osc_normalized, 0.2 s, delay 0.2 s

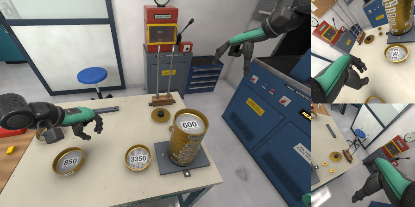R 514 -367 1108, -1 0 -100, 87 49 -1, 96, tips 15 -12 123, 24 105 124, 6 106 125, -10 40 66, -21 39 60. L 432 147 930, 1 -2 -100, -70 71 -2, 20, tips 15 -29 124, 24 -64 125, 6 -64 125, -10 -40 66, -22 -39 59. Base. Camera 132 -16 1321, 72 -15 -68, -18 -98 2

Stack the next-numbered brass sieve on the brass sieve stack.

[0.000, 0.000, 0.000, 0.000, 0.000, 0.000, -1.00, 0.000, 0.000, 0.000, 0.000, 0.000, 0.000, 0.000, 0.000, 0.000, 0.000, 0.000, 0.000, 0.000, 0.000, 0.000, 0.020, 0.162, -0.110, 0.000, 0.000, 0.000, 0.58, 0.000, 0.000, 0.000, 0.000, 0.000, 0.000, 0.000, 0.000, 0.000, 0.000, 0.000, 0.000, 0.000, 0.000, 0.000, 0.000, 0.000, 0.000]
